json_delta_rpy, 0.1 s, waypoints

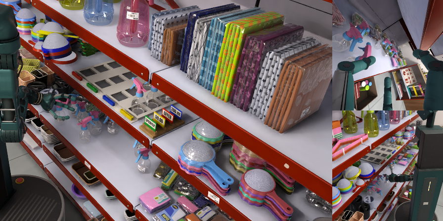R 202 289 217, 97 9 -23, 19 -85 49, 86, tips 0 -41 152, 63 37 152, -35 20 152. Base. Camera 940 -1126 1315, -14 82 -56, 96 25 12

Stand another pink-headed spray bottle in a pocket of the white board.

{"arm": {"position": {"x": -3.5, "y": 21.6, "z": -88.0}, "rotation": {"roll": 0.1, "pitch": 0.7, "yaw": 4.0}, "thumb": {"thumb_x": 0.0, "thumb_y": -0.1, "thumb_z": 0.0}, "index": {"index_x": 0.5, "index_y": -0.2, "index_z": 0.1}, "middle": {"middle_x": 0.0, "middle_y": 0.1, "middle_z": -0.3}}, "base": {"forward": 0.3, "left": 0.0, "turn_left": 0.0}}
